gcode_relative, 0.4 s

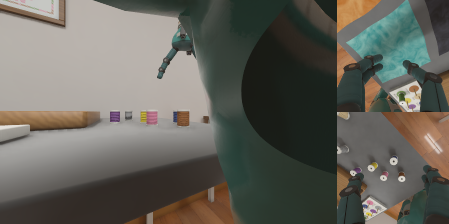R 392 -341 161, 8 9 -99, -87 -48 -11, 126, tips 0 -75 146, 12 74 147, -12 74 147. L 549 456 121, 1 -1 -100, 63 -78 1, 43, tips 0 31 145, 12 -30 146, -12 -30 147. Base. Head -43 0. Camera 150 -61 38, 74 -68 0, -68 -74 0

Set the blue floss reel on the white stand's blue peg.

T1 G91 G1 X1.7 Y2.6 Z-9.3 A-0.6 B0.6 C0.3 S108.6
T1 M100 (thumb) 0.0 12.0 0.0
T1 M100 (index) 0.0 -12.0 0.0
T1 M100 (middle) 0.0 -12.0 0.0
T2 G91 G1 X0.0 Y0.0 Z0.0 A0.0 B0.0 C0.0 S43.7
